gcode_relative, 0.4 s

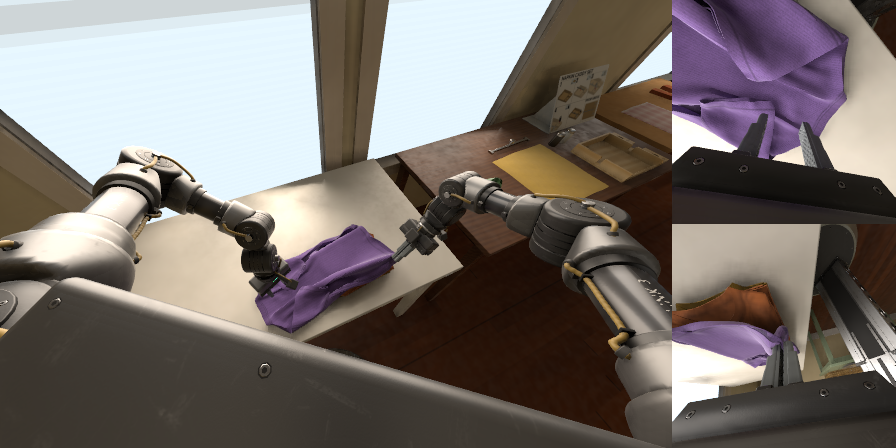R 495 -91 135, -45 46 -77, -76 -65 6, 3. L 325 268 68, 0 0 -100, -89 45 0, 45. Base. Head 14 54. Camera 121 18 787, 56 14 -81, 25 -97 0

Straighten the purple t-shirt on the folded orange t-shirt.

T1 G91 G1 X0.0 Y0.0 Z0.0 A0.0 B0.0 C0.0 S3.2
T2 G91 G1 X9.3 Y-5.3 Z-0.1 A0.0 B0.0 C-11.4 S44.6
